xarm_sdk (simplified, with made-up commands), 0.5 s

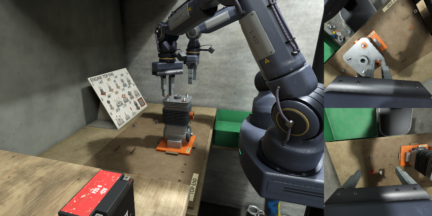R 409 -293 1051, 0 1 -100, -1 100 1, 102. L 461 -19 1045, 0 0 -100, 70 71 0, 18. Base. Camera 242 742 1242, 29 -91 -31, -95 -30 -1
right.set_servo_cartesian([409.4, -292.5, 1051.3, 179.7, 0.0, -179.6])
right.set_gripper_position(785)
left.set_servo_cartesian([460.7, -19.0, 1044.6, -179.9, -0.1, 135.4])
left.set_gripper_position(141)
base.move(0.0, 0.0, 0.0)

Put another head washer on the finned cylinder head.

right.set_servo_cartesian([409.5, -292.5, 1051.2, 179.7, 0.0, -179.6])
left.set_servo_cartesian([460.1, -18.2, 1040.8, -179.9, -0.1, 135.4])
left.set_gripper_position(119)
base.move(0.1, 0.0, 0.0)
